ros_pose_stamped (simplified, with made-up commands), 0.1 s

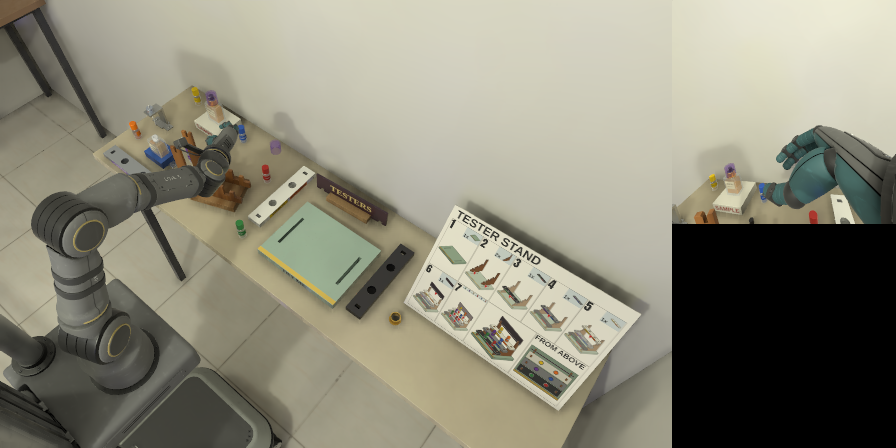R 557 194 272, 22 81 -54, 97 -15 17, 29, tips 12 19 105, 17 60 105, 3 61 105. Base. Camera 63 -589 1171, 44 36 -83, 64 -77 0
pose: {position: {x: 0.5573, y: 0.1942, z: 0.2723}, orientation: {x: -0.640, y: -0.602, z: -0.407, w: 0.249}}
gripper: {position: 0.0288}
thumb: {thumb_x: 0.0123, thumb_y: 0.0193, thumb_z: 0.1045}
index: {index_x: 0.0175, index_y: 0.0604, index_z: 0.1052}
middle: {middle_x: 0.0035, middle_y: 0.0609, middle_z: 0.1051}
base: {forward: 0.0000, left: 0.0000, turn_left: 0.000}

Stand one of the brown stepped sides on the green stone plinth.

pose: {position: {x: 0.5667, y: 0.2289, z: 0.2242}, orientation: {x: -0.609, y: -0.684, z: -0.313, w: 0.252}}
gripper: {position: 0.0315}
thumb: {thumb_x: 0.0122, thumb_y: 0.0171, thumb_z: 0.1048}
index: {index_x: 0.0175, index_y: 0.0614, index_z: 0.1053}
middle: {middle_x: 0.0035, middle_y: 0.0610, middle_z: 0.1051}
base: {forward: 0.0002, left: -0.0001, turn_left: 0.000}
